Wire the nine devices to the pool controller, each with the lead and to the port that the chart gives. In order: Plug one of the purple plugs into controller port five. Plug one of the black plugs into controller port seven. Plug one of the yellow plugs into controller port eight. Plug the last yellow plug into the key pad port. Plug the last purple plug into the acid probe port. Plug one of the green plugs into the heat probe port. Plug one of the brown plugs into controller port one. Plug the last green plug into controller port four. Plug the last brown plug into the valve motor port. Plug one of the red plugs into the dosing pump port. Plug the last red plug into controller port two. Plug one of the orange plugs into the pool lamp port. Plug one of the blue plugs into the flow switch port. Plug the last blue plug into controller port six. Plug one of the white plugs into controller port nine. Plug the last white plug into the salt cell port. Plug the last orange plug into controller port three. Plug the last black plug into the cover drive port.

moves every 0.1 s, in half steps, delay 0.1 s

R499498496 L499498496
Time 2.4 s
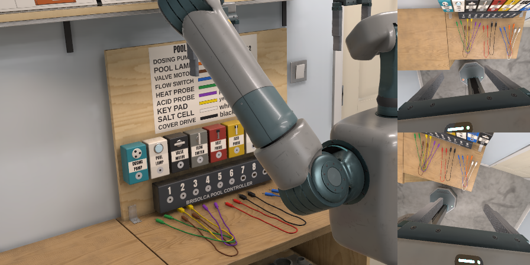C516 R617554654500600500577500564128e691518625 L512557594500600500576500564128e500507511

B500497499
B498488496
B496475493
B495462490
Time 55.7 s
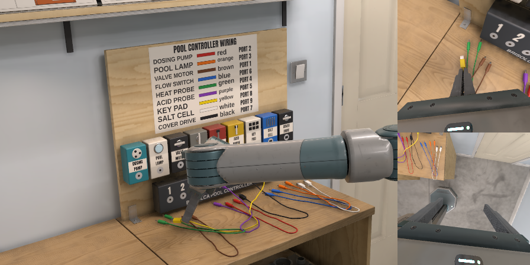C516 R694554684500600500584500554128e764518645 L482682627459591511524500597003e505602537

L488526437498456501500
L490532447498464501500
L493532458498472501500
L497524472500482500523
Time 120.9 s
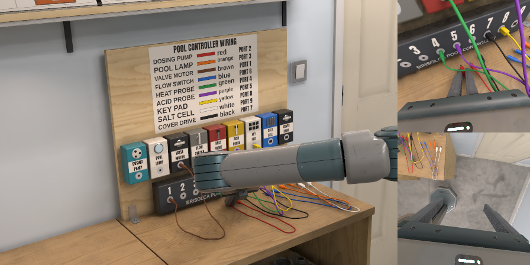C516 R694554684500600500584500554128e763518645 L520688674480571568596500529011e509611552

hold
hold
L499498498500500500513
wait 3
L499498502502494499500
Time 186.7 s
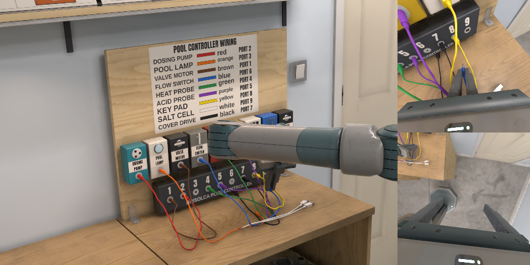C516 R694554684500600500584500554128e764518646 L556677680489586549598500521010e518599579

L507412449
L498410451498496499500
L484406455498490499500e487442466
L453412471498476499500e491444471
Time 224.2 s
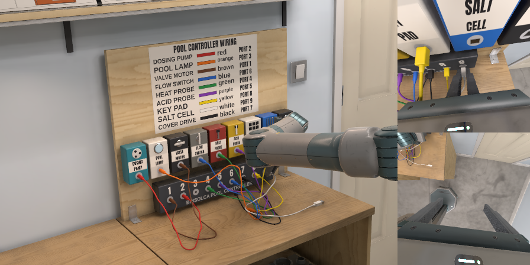C516 R695554684500600500584500554128e763518646 L559678714469584546583500555014e543616607

L485498521502500499500
L483498523
L485498521
L487498514
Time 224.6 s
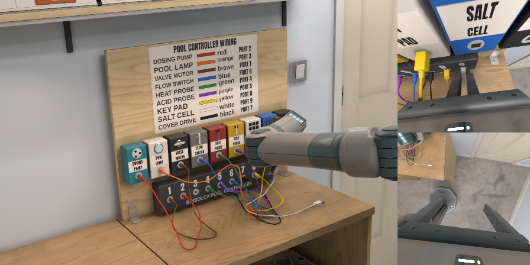C516 R695554684500600500584500554128e763518646 L558678716470584545583500555014e545616608

L490498509
L495498503
L496498501
hold
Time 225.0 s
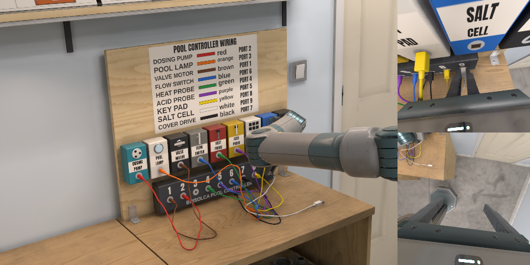C516 R695554684500600500584500554128e763518646 L558678716470584545583500555014e544616608

hold
hold
hold
hold
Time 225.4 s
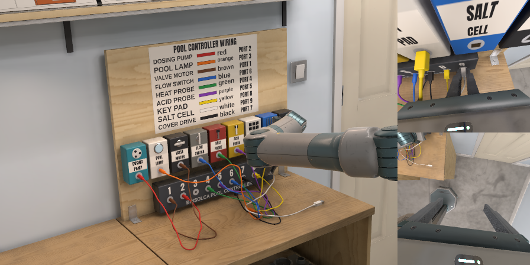C516 R695554684500600500584500554128e763518646 L558678716470584545583500555014e544616607

L496498501502500501510
L498494499502500501509
L505482488
L512462476500500500500
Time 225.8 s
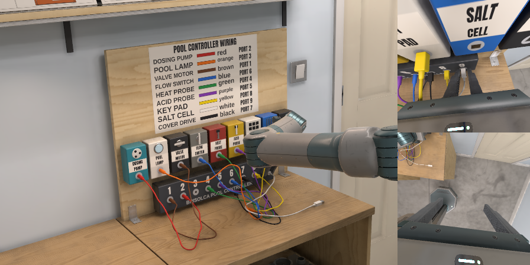C516 R694554685500600500584500554128e763518646 L558678716469583546583500555023e543616607

L523436461e479466489
L529416451e477456490
L535404445e474446486
L534400441
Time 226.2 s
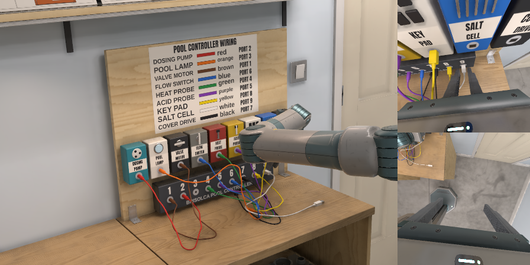C516 R694554684500600500584500554128e764518646 L562666710469583546583500555023e539610605

L536398441500502500500
L537402437498506499500
L538424430496528499500
L538452424493552498500
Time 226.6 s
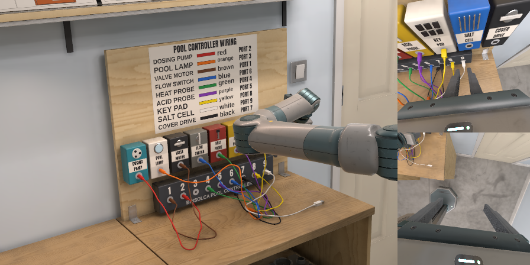C516 R695554684500600500584500554128e764518646 L568651700471583547585500552023e535602602

L533484421493572498500e430492421
L531504420493584498500
L531514420491588498500
L533518419491590498500
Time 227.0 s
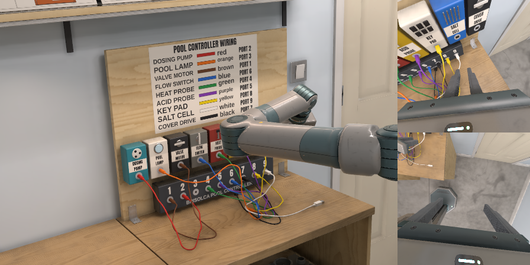C516 R694554684500600500584500554128e764518646 L573650688492585552599501513023e524602589

L532518417489592499500
L530518416490592501500
L527518414492592500500
L527518414492592502500
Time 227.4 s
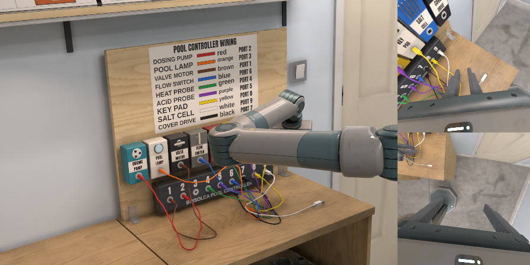C516 R694554684500600500584500554128e764518646 L578653676516588544593501464023e517603578

L527518414492590502500
L526518417493588504500
L524524432495572503500e495510487
L520528451497554503500
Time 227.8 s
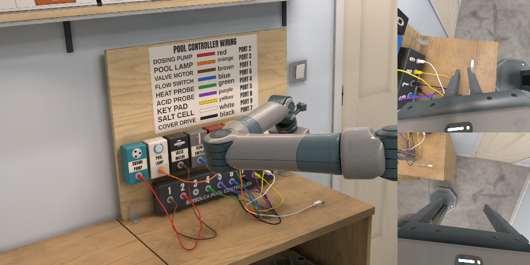C516 R694554684500600500584500554128e764518646 L582656664531590531570500429023e515605573

L515522471499532502500
hold
hold
hold
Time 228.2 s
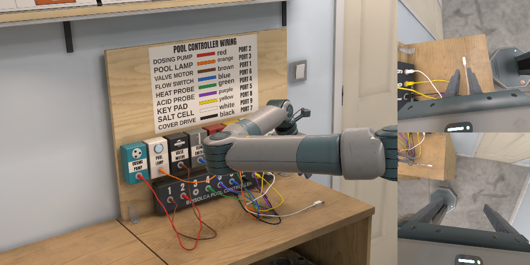C516 R694554684500600500584500554128e764518646 L584660660535591524556500417023e515606572

hold
hold
L499516498502500493500
L504536499507500488500
L514564505509500485500
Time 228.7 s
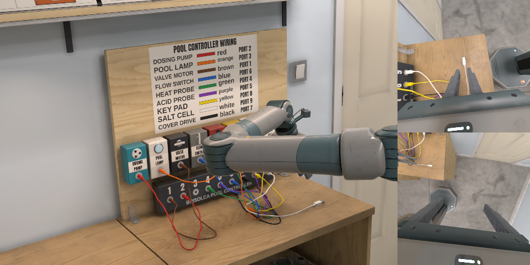C516 R694554684500600500584500554128e763518646 L584662660537589525556500417023e515608571

L526580512
L536590520504500493500
L541592524
L539582523
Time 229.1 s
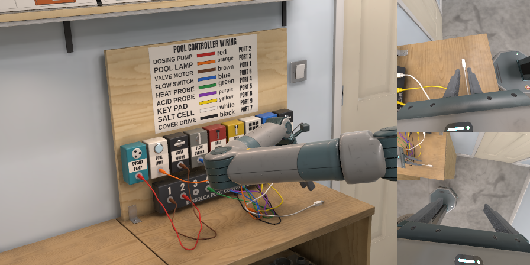C516 R694554684500600500584500554128e764518646 L588673662542587527556499417023e516616571

L534566520e524536527
L521542511
hold
hold
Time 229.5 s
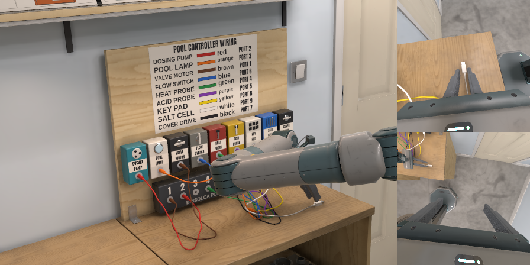C516 R694554684500600500584500554128e763518646 L593683665542587527555499417023e520623575

hold
hold
L505510503496500509500
L512522505492500517500
L515528509492500517500
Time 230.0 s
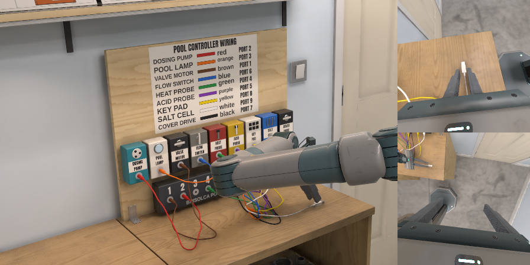C516 R694554684500600500584500554128e764518646 L594685666540587527556500417023e521623577

L514526507
L509516504497500505500
L504508499498500501477
hold
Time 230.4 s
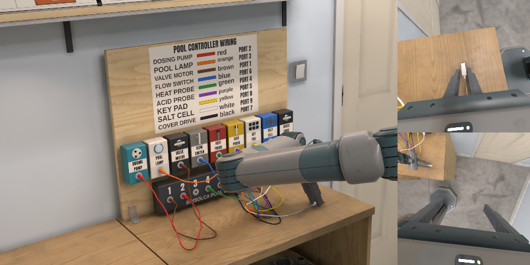C516 R695554684500600500584500554128e764518646 L596689667535591524555500417023e524623581

L499500498500500500500
hold
L499498498
L492486494
L485470489
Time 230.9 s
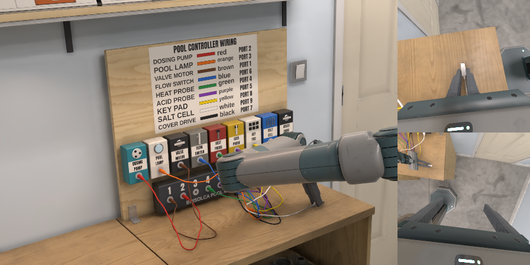C516 R694554684500600500584500554128e764518646 L596689667535591523555500417014e524623582

L475446482
L467428476
L462418473
L461416471
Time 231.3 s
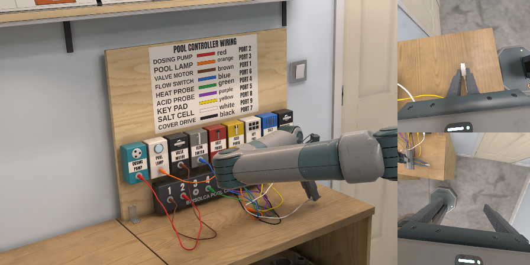C516 R694554684500600500584500554128e764518646 L591680664535591524556500417014e520618578

L459416471
L459416471e473448466
L459414471
L459414471
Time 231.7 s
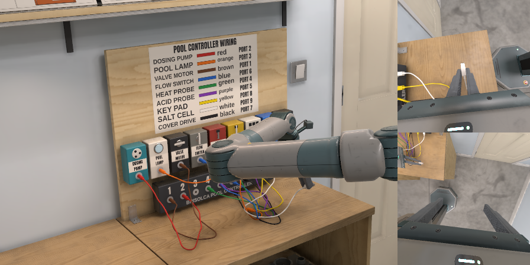C516 R694554684500600500584500554128e764518646 L586668660535591524556500417014e517613574

L461414471
L459414469
L461416471
L459414471
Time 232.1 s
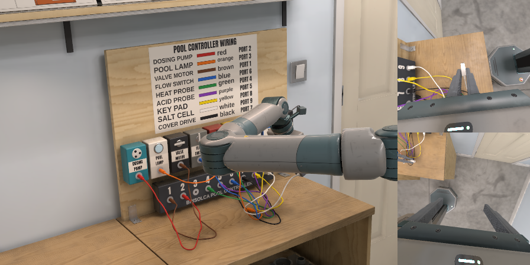C516 R694554684500600500584500554128e764518646 L579655656535591524556500417014e513605568

L460414473500498500500
L459414484500492500500
L468432521500468500500e501458502
L479456561500444500500e512464532
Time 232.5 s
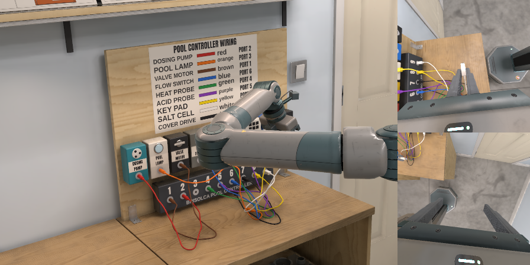C516 R694554684500600500584500554128e764518646 L572640653534591525559500420014e510596562

L492480597500424500500e523470558
L499496614500414500500e535472578
L503502621502410499500
L503506621502410501500
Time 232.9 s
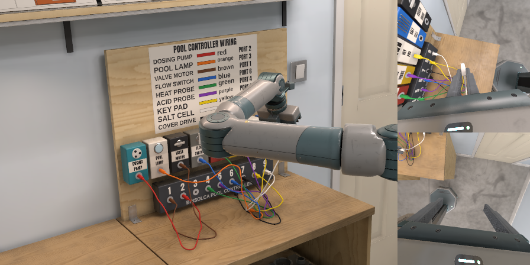C516 R694554684500600500584500554128e764518646 L571638667523591535585499447014e513593569

L502506619502410501500
L500506618502408501500
L500506618502408501500
L500506618502408501500
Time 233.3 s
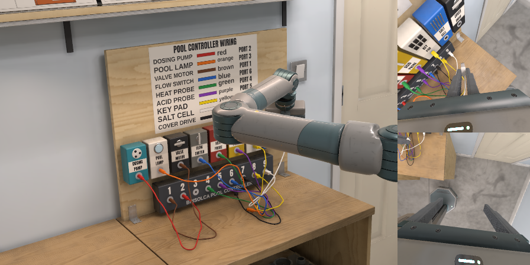C516 R694554684500600500584500554128e763518646 L571640689501591541600500500014e525589590

L501508615502408501500
L500514612502412501500e617488616
L494532595502432501500e601506594
L486546574502454501500e578522569
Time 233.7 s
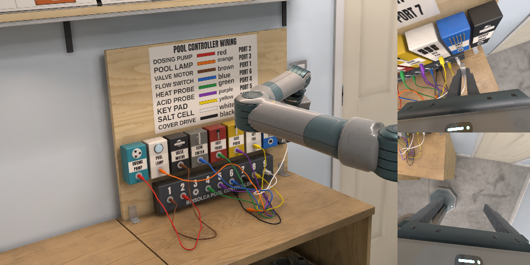C516 R695554684500600500584500554128e763518646 L571642707482591537589500545014e542587608

L480546551e548530541
L480532534502490501500e532524527
L485514521e518514514
Le513506509
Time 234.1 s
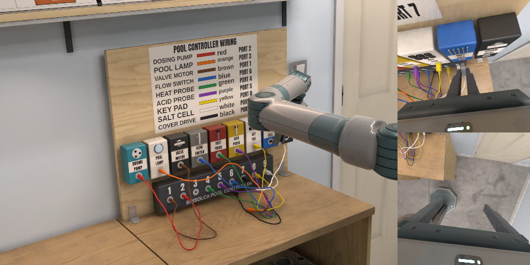C516 R694554684500600500584500554128e764518646 L568648714478591535584500554014e547590612

hold
hold
hold
hold
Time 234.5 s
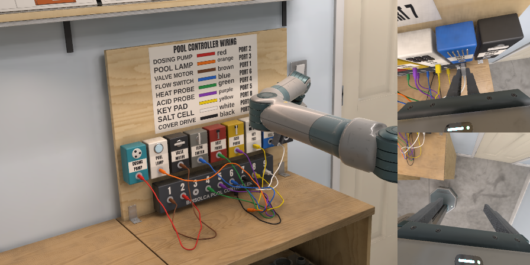C516 R694554684500600500584500554128e763519645 L567648715477591535584500554014e548590613

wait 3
L496498501
L492498508502500501500
L489498513
L486498518
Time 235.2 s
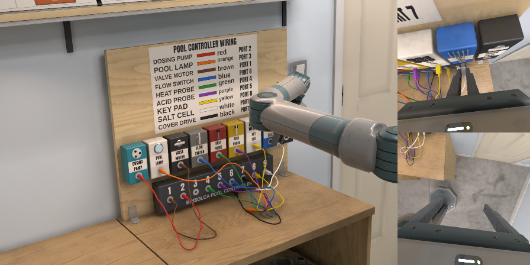C516 R694554684500600500584500554128e763519645 L567648715477591535584500554014e548590613

L485496521
L483498523
L480498528
L482498525
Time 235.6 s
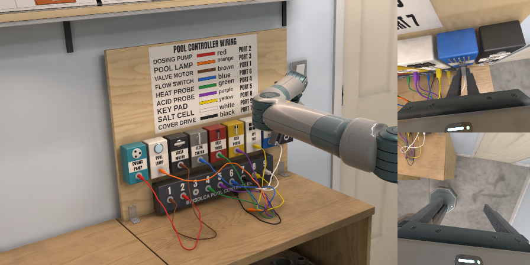C516 R695554684500600500584500554128e763519645 L565648718477591535584500554014e550591615

L483498521
L486498516
L490498511
L495500503
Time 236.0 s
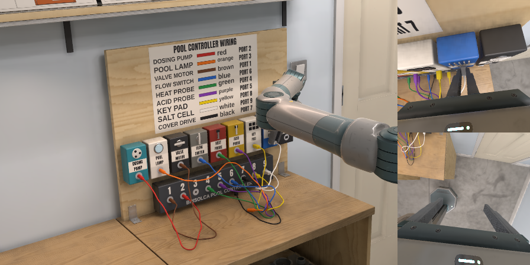C516 R695554683500600500584500554128e763519646 L565648719478592533584501554014e553591616

hold
hold
L495498503
hold
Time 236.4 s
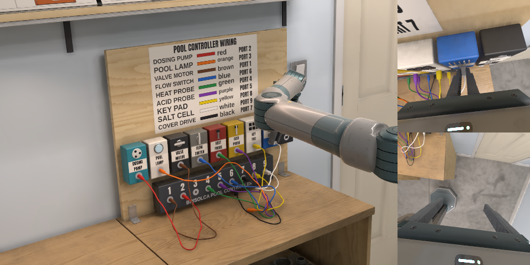C516 R694554684500600500584500554128e763519646 L565648719477591535584501554014e551591615

hold
hold
L497498503504500501510
L498496499504500501509
L501484487
